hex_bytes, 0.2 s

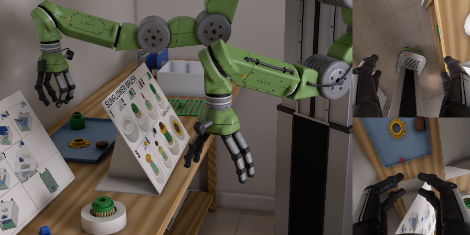R -375 546 1670, 1 100 -1, 87 -1 -49, 27, tips 18 -22 146, 18 21 146, -18 22 146, -18 -21 146. L 80 576 1232, 0 100 0, -81 0 59, 126, tips 18 74 147, 18 -74 147, -18 -74 147, -18 74 147. Base. Camera 757, -1 34 94, 100 3 0

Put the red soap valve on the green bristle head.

8506B79DA7FB8096A9C82800800800800800800800800800800800800800800800800800800000800800800800800800800800800800800800800800800
